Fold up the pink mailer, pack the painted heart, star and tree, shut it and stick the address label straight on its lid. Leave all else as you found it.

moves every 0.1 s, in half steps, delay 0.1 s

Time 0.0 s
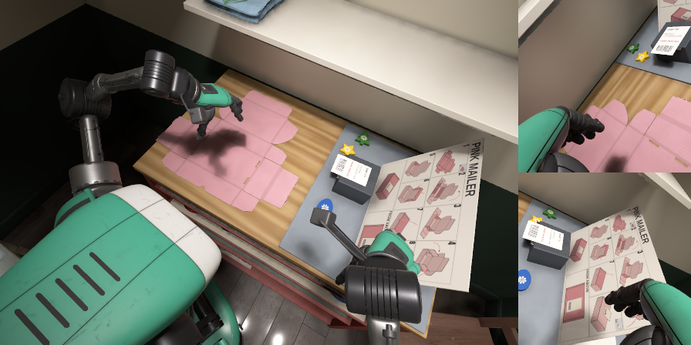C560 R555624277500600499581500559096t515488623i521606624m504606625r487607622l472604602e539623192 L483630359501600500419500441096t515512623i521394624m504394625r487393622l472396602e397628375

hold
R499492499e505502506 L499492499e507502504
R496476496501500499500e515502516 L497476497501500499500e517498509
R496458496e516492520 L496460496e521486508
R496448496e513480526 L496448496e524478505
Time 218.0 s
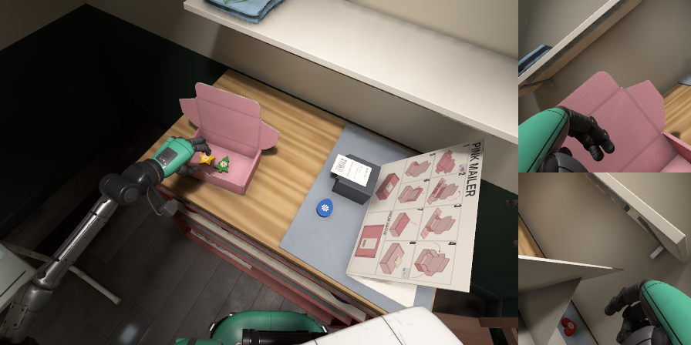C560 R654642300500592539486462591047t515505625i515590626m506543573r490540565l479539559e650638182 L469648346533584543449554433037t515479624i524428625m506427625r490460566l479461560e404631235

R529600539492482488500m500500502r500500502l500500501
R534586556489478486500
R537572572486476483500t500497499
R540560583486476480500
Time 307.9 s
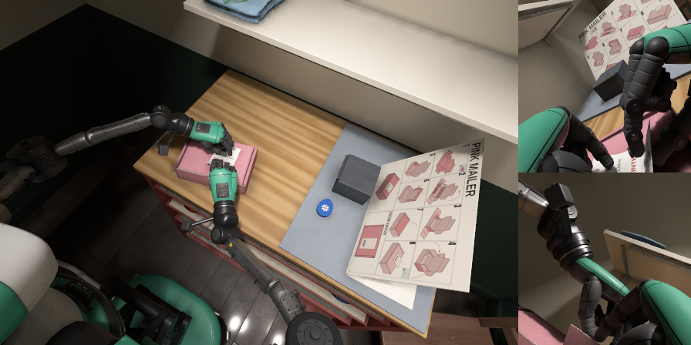C560 R478673356490550586494413550004t518533624i517558625m506545564r490543557l478542551e530635241 L484675370543590496410543507000t515460623i516442625m506456574r490459566l478461559e364653346

Rm500499504r500499503l501499504 Lt498520504
Rt496497499i499502500m500498505r500498506l501498506 L497516500t498521504
Rt495499500m500499504r500499505 Lt498522504
Rt495500500l500499504
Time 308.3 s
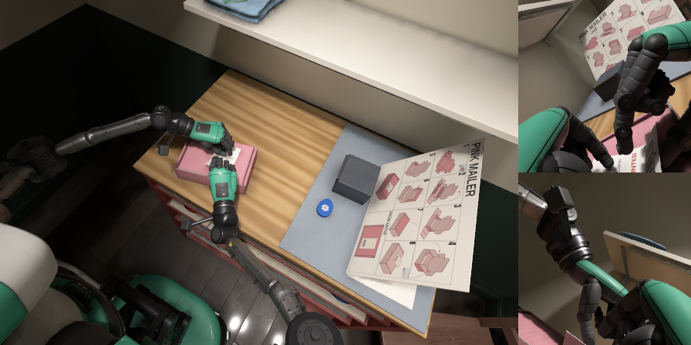C560 R478673356490550586494413550012t517526624i515564625m506543570r490541563l479539557e530635241 L484675370543590496410543507000t515461623i516442625m506456574r490459566l478461559e364653346

Rt495501500 Lt498523503
Rt495501500m500501502
Rt495501500 Lt499524503
Rt496501500m500501502 Lt499524503
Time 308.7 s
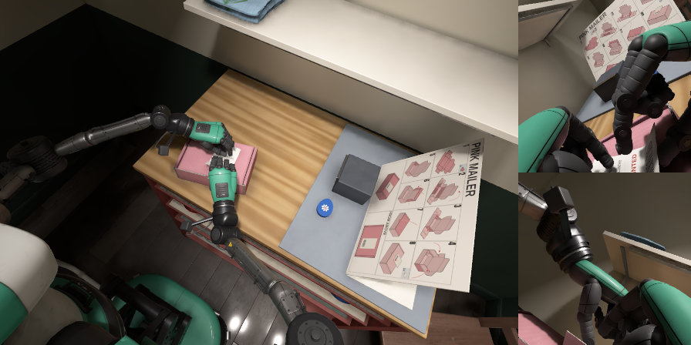C560 R478673356490550586494413550011t515528624i515564625m506543573r490540566l478539560e530635241 L484675369543590497410543507000t515463623i516442625m506456574r490459566l478461559e364653346

Rt496501500
Lt499524503
hold
hold
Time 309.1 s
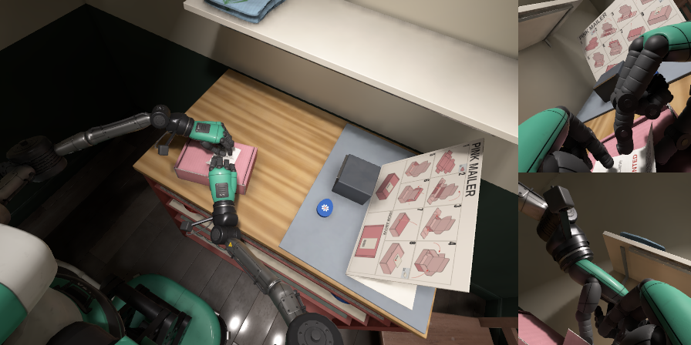C560 R478673355490550586494413550010t514529624i515564625m507544574r490540566l478539560e530635241 L484674370543590497410543507000t515465624i516442625m506456574r490459566l478461559e364653346

R506500500t498500500
Rt502500500
Rt503500500 Lt500523504
Rt503500500 Lt500522504
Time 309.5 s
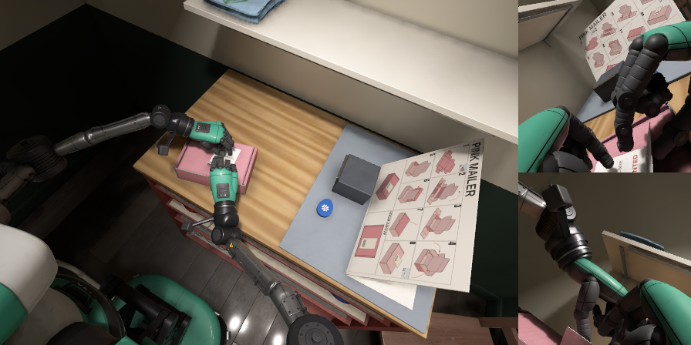C560 R478673355491550586494413550010t513529624i515564625m507544574r490540566l478539560e530634240 L484674369543590497410543507001t515465624i516442625m506456574r490459566l478461559e364653346

hold
hold
R500502503 Lt500522502
hold
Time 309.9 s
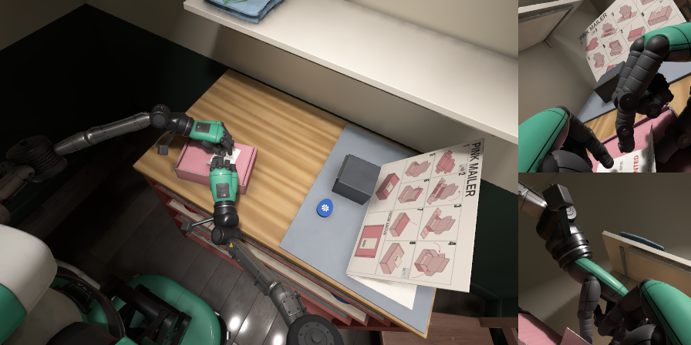C560 R478673355491550586494413550010t515529624i515564625m507544574r490540566l478539560e530634240 L484674369543590497410543507001t515465626i516442625m506456574r490459566l478461559e364652347

Lt500521501
hold
R501502504
hold
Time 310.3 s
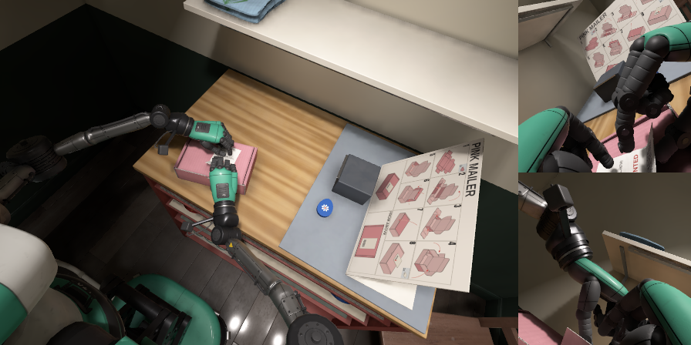C560 R478673355491550586494413550010t515529624i515564625m507544574r490540566l478539560e530635240 L484674370543590497410543507001t515465624i516442625m506456574r490459566l478461559e364653347

hold
Lt500520503
hold
L497510500
L496492498t500519503
L483478499
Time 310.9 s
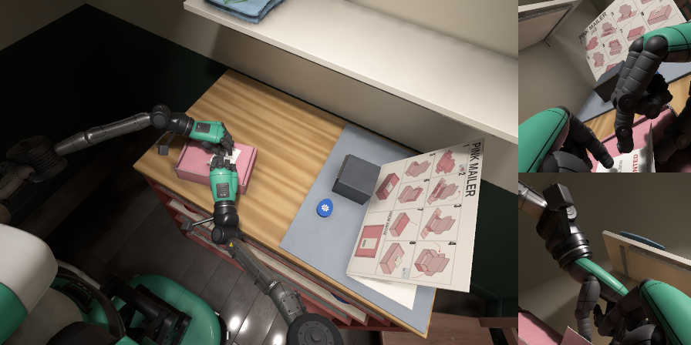C560 R478673356490550586494413550010t515529624i515564625m507544574r490540566l478539560e530635241 L484674369543590497410543507004t515468625i516442625m506456574r490459566l478461559e364652347

L462474500t500512501
R499498501496506501500 L446478501t500497500e449488501
R496498501486514502500 L442490500t500486498
R494498503479520504500 L445502503t500484498
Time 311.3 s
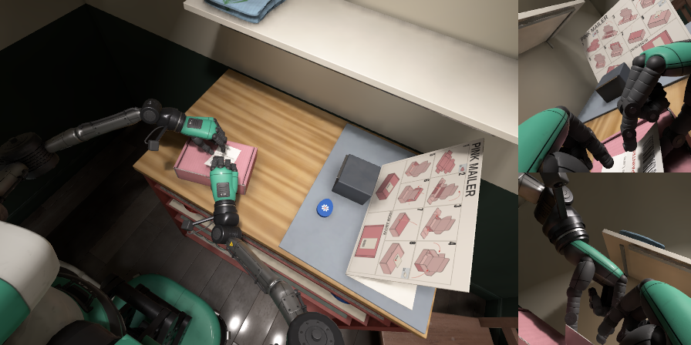C560 R478673356493552585496415552010t515529624i515564625m507544574r490540566l478539560e529634241 L476669370542591497410542507016t515480627i516442625m506456574r490459566l478461559e355650347

R494500503476522504500e493470528 L452512504t500488498
R496500504476522504500 L466516505
R496502504476522504500 L483524502
R496502504476522504500 L494528500
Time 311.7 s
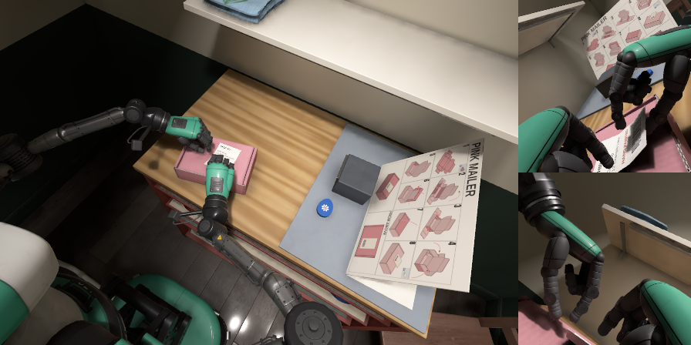C560 R478673357504566575508425565010t515529624i515564625m507544574r490540566l478539560e528628247 L467672370542591497410542507002t515466624i516442625m506456574r490459566l478461559e348652345

R496502504476522504500 L499530499
R496500504476524504500 L500522500
R497500503476524504500
R498504504474522505500 Lt499505502
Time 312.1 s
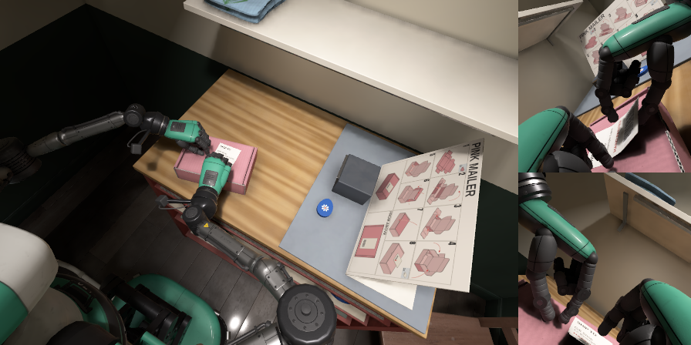C560 R477674357514578561521437575010t515529624i515564625m507544574r490540566l478539560e525623255 L466675370543590497410543507000t516460623i516442625m506456574r490459566l478461559e347653345

R500504506474522505500e476474539 Lt499507502
R498504504480518502500 Lt499508503
L504516499t499509503
Lt498510503
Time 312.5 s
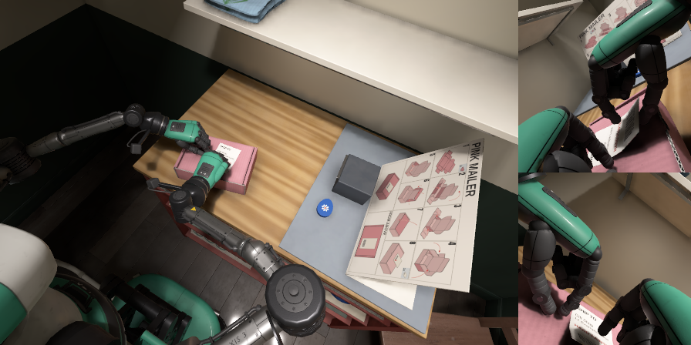C560 R477674357520586547533449580010t515529624i515564625m507544574r490540566l478539560e521620261 L466675371543590497410543507000t516460623i516442625m506456574r490459566l478461559e347653345

Lt498511503
Lt498513503
Lt498513503
Lt498514503
